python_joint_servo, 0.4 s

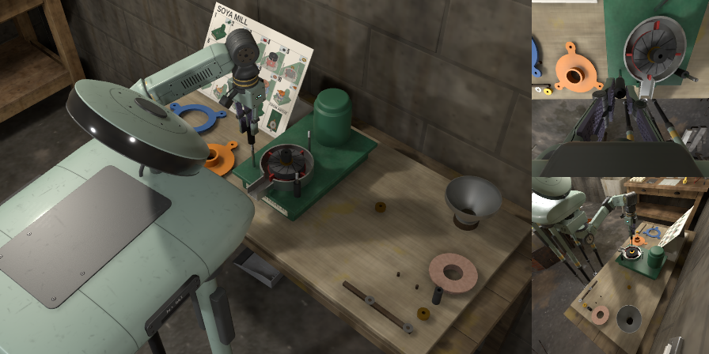R joints -83 108 61 110 61 108 150, 586 152 238, 0 -1 -100, -12 -99 1, 17. Torso joints 588. Base. Camera -303 -647 1285, 53 45 -72, 61 -79 -5
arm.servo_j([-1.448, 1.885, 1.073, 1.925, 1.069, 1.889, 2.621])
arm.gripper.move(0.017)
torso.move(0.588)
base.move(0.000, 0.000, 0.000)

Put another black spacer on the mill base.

arm.servo_j([-1.446, 1.876, 1.083, 1.940, 1.079, 1.879, 2.613])
arm.gripper.move(0.000)
